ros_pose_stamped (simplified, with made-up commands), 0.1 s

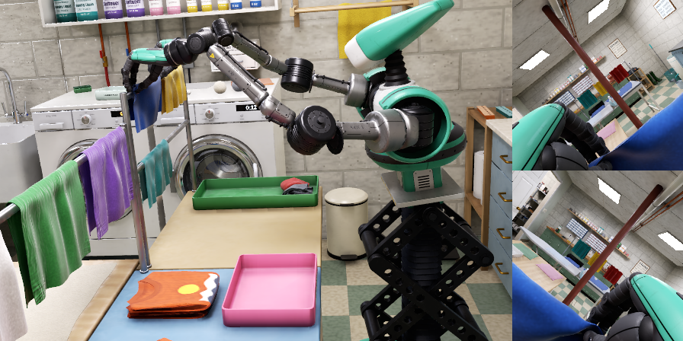R 720 41 470, 57 7 -82, 81 10 58, 0, tips 16 38 124, 21 53 125, 4 54 125, -12 50 121, -28 50 109. L 736 241 469, 55 -14 -82, -79 20 -57, 0, tips 17 -37 123, 21 -52 125, 4 -51 124, -12 -46 121, -28 -49 109. Base. Camera 360 1715 675, 6 -96 -29, -100 -4 -8
right_pose: {position: {x: 0.7199, y: 0.0407, z: 0.4699}, orientation: {x: 0.633, y: 0.713, z: 0.226, w: 0.201}}
right_gripper: {position: 0.0003}
right_thumb: {thumb_x: 0.0163, thumb_y: 0.0381, thumb_z: 0.1238}
right_index: {index_x: 0.0213, index_y: 0.0530, index_z: 0.1253}
right_middle: {middle_x: 0.0041, middle_y: 0.0538, middle_z: 0.1253}
right_ring: {ring_x: -0.0123, ring_y: 0.0498, ring_z: 0.1212}
right_little: {little_x: -0.0278, little_y: 0.0504, little_z: 0.1092}
left_pose: {position: {x: 0.7359, y: 0.2414, z: 0.4691}, orientation: {x: -0.585, y: 0.754, z: -0.237, w: 0.184}}
left_gripper: {position: 0.0000}
left_thumb: {thumb_x: 0.0167, thumb_y: -0.0370, thumb_z: 0.1233}
left_index: {index_x: 0.0211, index_y: -0.0525, index_z: 0.1254}
left_middle: {middle_x: 0.0038, middle_y: -0.0507, middle_z: 0.1242}
left_ring: {ring_x: -0.0124, ring_y: -0.0463, ring_z: 0.1210}
left_little: {little_x: -0.0281, little_y: -0.0492, little_z: 0.1094}
base: {forward: 0.0000, left: 0.0000, turn_left: 0.000}

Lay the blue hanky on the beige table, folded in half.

right_pose: {position: {x: 0.7193, y: 0.0411, z: 0.4712}, orientation: {x: 0.633, y: 0.713, z: 0.226, w: 0.200}}
right_gripper: {position: 0.0005}
right_thumb: {thumb_x: 0.0163, thumb_y: 0.0476, thumb_z: 0.1208}
right_index: {index_x: 0.0205, index_y: 0.0472, index_z: 0.1233}
right_middle: {middle_x: 0.0042, middle_y: 0.0510, middle_z: 0.1241}
right_ring: {ring_x: -0.0126, ring_y: 0.0497, ring_z: 0.1217}
right_little: {little_x: -0.0277, little_y: 0.0503, little_z: 0.1092}
left_pose: {position: {x: 0.7356, y: 0.2421, z: 0.4710}, orientation: {x: -0.584, y: 0.754, z: -0.238, w: 0.184}}
left_gripper: {position: 0.0003}
left_thumb: {thumb_x: 0.0157, thumb_y: -0.0435, thumb_z: 0.1218}
left_index: {index_x: 0.0208, index_y: -0.0466, index_z: 0.1234}
left_middle: {middle_x: 0.0038, middle_y: -0.0487, middle_z: 0.1242}
left_ring: {ring_x: -0.0125, ring_y: -0.0465, ring_z: 0.1213}
left_little: {little_x: -0.0280, little_y: -0.0492, little_z: 0.1094}
